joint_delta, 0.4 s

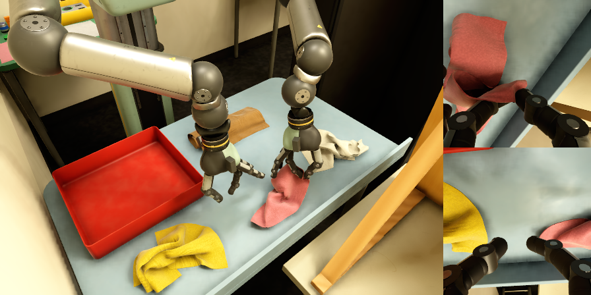R joints 76 21 -95 76 -69 -21 53, 616 -102 100, 21 0 -98, 0 100 0, 19, tips 0 -19 145, 23 102 129, 0 17 146, -23 101 130. L joints 68 17 -81 59 -66 -29 -30, 687 109 92, 30 0 -95, 86 44 27, 0, tips 0 6 146, 23 -77 145, 0 -10 148, -23 -78 145. Torso joints 824. Base. Camera 984 -375 714, -58 41 -70, 60 80 -2

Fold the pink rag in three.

R481423488360529533443499t500500500i500501500m500500500r500502499 L517504467509500528387500t500488494i500500500m500520491r500500500 B500500500
